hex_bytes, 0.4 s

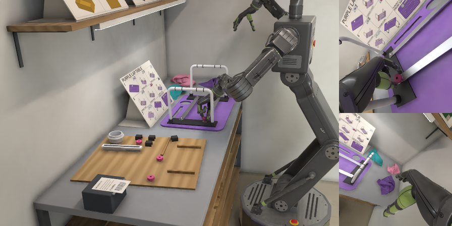R 447 332 2210, 1 100 0, -90 1 43, 96, tips 15 -12 123, 21 106 124, 4 106 125, -13 107 122, -28 104 102. L 153 701 1708, -4 99 -14, 95 0 -31, 6, tips -2 -32 125, 32 -60 126, 6 -45 70, -10 -41 62, -21 -40 56. Base. Camera 742, -2 36 93, 100 5 0

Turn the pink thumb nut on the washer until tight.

8038007FF800800800000800800800800800800800800800800800800800800800800800800800800800C9C8E9876805725797803800800800800800800800800800800800800
